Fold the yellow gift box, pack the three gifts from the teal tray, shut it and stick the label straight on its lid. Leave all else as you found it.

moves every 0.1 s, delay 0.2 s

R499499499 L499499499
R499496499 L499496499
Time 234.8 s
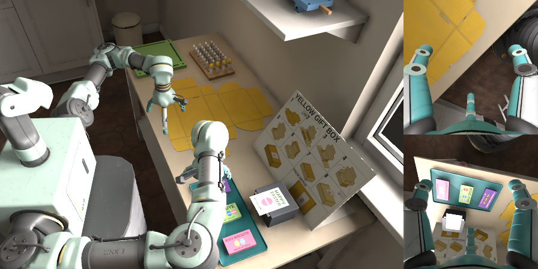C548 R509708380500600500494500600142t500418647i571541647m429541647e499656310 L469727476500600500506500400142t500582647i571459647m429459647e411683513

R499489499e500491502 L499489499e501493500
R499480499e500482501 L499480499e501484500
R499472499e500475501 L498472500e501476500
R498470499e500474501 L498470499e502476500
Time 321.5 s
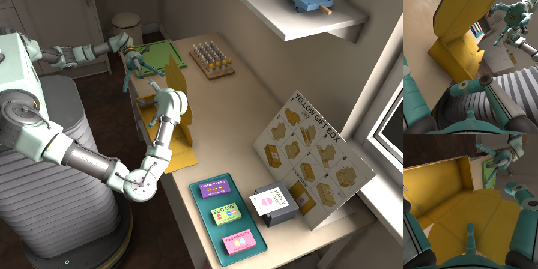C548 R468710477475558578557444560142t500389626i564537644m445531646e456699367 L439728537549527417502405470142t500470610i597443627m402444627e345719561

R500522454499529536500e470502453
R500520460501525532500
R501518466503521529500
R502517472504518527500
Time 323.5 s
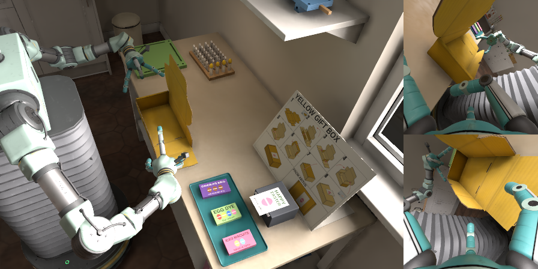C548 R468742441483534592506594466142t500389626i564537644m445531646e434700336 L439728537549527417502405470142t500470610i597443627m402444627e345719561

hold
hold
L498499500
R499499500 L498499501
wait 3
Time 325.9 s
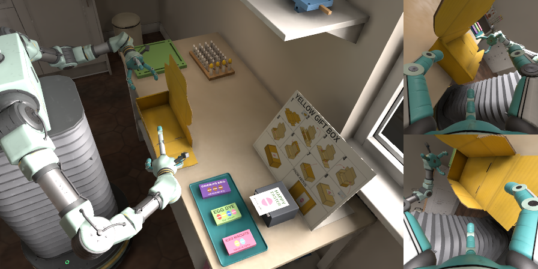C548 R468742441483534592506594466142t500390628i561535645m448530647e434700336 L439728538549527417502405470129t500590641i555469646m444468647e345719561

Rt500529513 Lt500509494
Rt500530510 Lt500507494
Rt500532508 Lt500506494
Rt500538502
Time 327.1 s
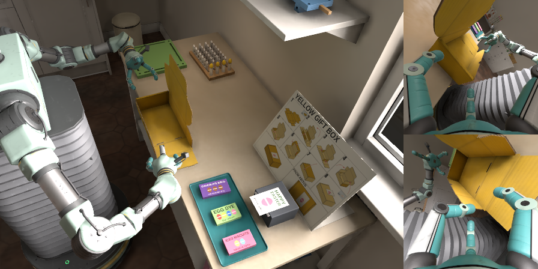C548 R468742441483534592506594466063t500509627i547527646m453528646e434700336 L439728538549527417502405470142t500612626i555469646m445468647e345719561

Rt500510485 L491493499520508475500e497506496
Rt500505488 L491489498526511468500e498508494
L492486495527512466500e500508493
Rt500500495 L496484492526513467500e504506493
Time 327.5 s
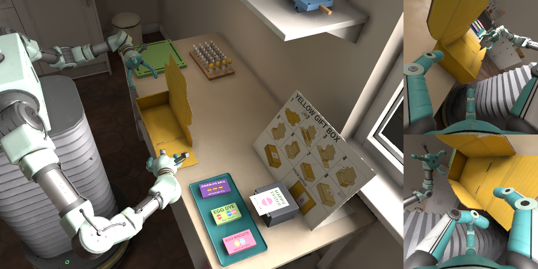C548 R468742441483534592506594466075t500527607i547527646m453528646e434700336 L437727538549532419482413455142t500612626i555469646m445468647e343721560

Rt500500496 L498483490525514468500e507505493
L501482488524514470500e512505492
L504481487524515471500e516504492
L508482485523515472500e522503491
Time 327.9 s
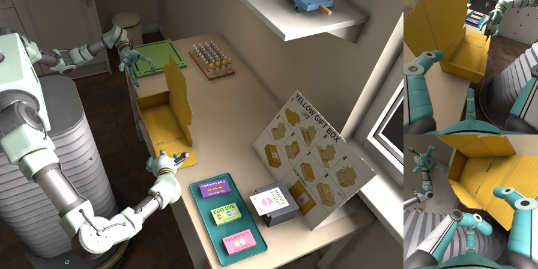C548 R468742441483534592506594466076t500528600i547527646m453528646e434700336 L436721535551539423443449436142t500612626i555469646m445468647e345723557

Rt500500501 L512484483522516473500e526502490
L515487479521518472500e530502486
L516489476521521471500e533502483
Rt500500502 L515492471520524470500e534503479
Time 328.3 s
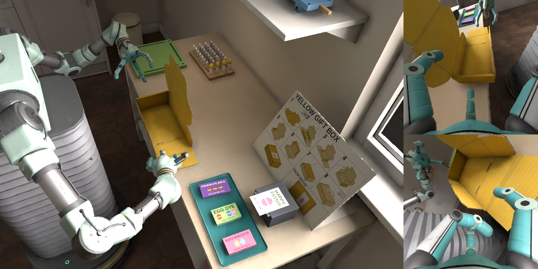C548 R468742441483534592506594466076t500528600i547527646m453528646e434700336 L440716529550545426420493441142t500612626i555469646m445468647e353724554

L514494469519525469500e532504477
Rt500500502 L511495467518525469500e529505475
L509495467517524468500e527505473
L512494465517525467500e530503470
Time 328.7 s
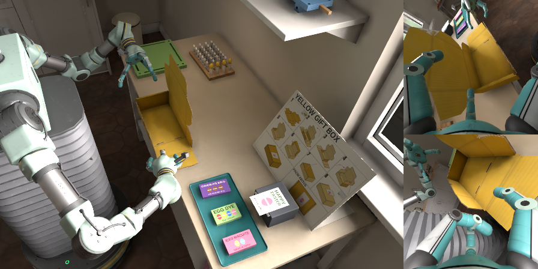C548 R468742441483534592506594466076t500528602i547527646m453528646e434700336 L446713519545547424412538471142t500612626i555469646m445468647e365725546

L517493464518527465500e535500467
L523495465518528463500e539496464
R499499500 L525498468517528463500e538495463
L521506474514524469500e529496465
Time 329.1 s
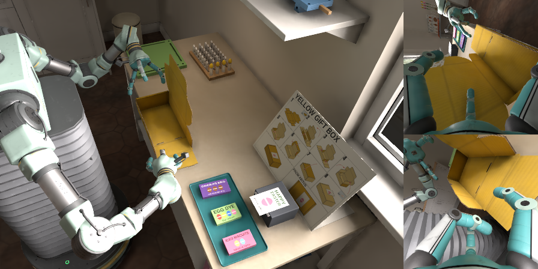C548 R468742441483534592506594466076t500528602i547527646m453528646e434700336 L452712506539547421434574512142t500612626i555469646m445468647e377726535

L515513481511518475500e519500468
L508523489507512483500e508506472
L503532494504507490500e500511473
L500541497502503495500
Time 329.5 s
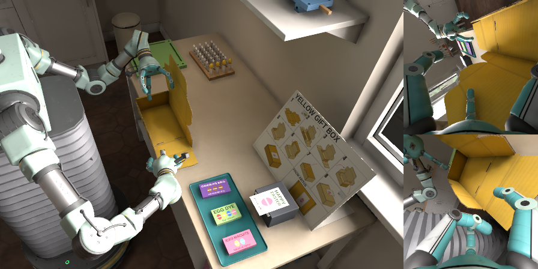C548 R468742441483534592506594466076t500528602i547527646m453528646e434700336 L460715497534548419473587541142t500612626i555469646m445468647e386726523

L499543498502501497500
L499532499
hold
hold
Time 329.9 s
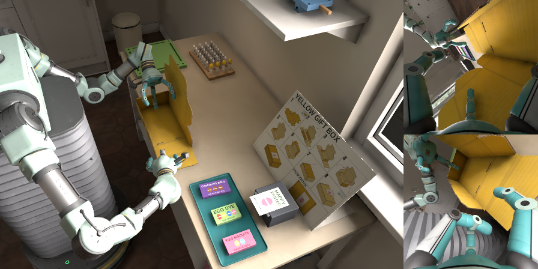C548 R468742441483534592506594466076t500528602i547527646m453528646e434700335 L461730495533548419481587545142t500612626i555469646m445468647e383731515

L498498501500500500500
hold
hold
L499499500
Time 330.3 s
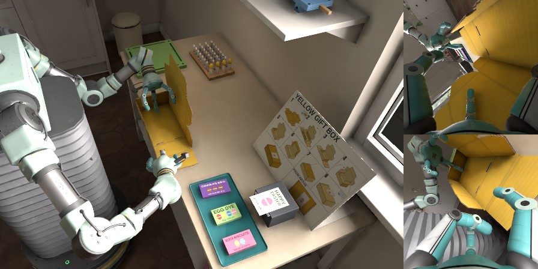C548 R468742441483534592506594466076t500528602i547527646m453528646e434700336 L461732495533549419481587545142t500612626i555469646m445468647e383731514

hold
R500500506501497500500 L499501500
R501501516504492501500 L499506500
R500501526506488501500e514527535 L499511500e501501491
R497500531506486501500e514528539 L499513500e501502489
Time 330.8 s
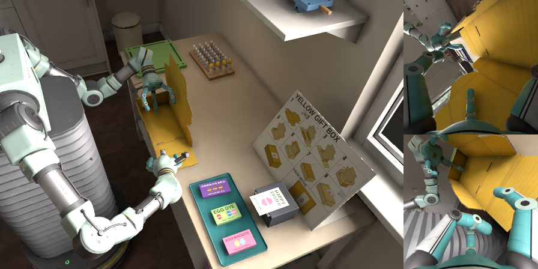C548 R468742443479533592507595468076t500528602i547527646m453528646e436702338 L461733495533549419481587545142t500612626i555469646m445468647e383731514

R495499529504489501500 L499513500
R495499525502492501500 L498513500
R503498521501496500500 L498514499t500501500
R516498520e512510528 L499513499t500503498
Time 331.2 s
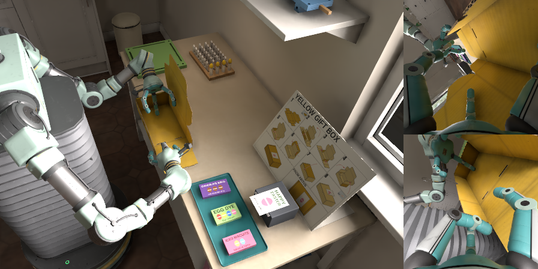C548 R466742453465527590510596475076t500528602i547527646m453528646e440710351 L461736495533550420481587546141t500609628i555469646m445468647e383732512

R524498520e512511531 Lt500506496
R523498521 Lt500507494
R516498523500500500500m502499500 Lt500508494
R509498527m504498501
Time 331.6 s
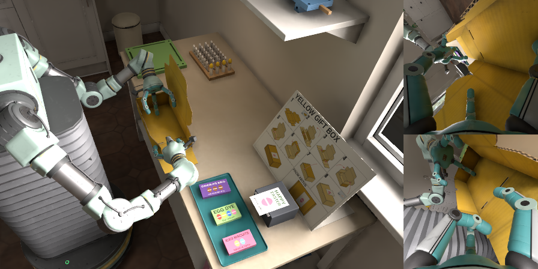C548 R472742461463526589510597476077t500528602i547527646m451528646e444713361 L461737495533553422479585549140t500607630i555469646m445468647e384731512

R501498528m506497501
R494499527m507497501
R488499524m506497500 Lt500507494
R484499523 Lt500506495
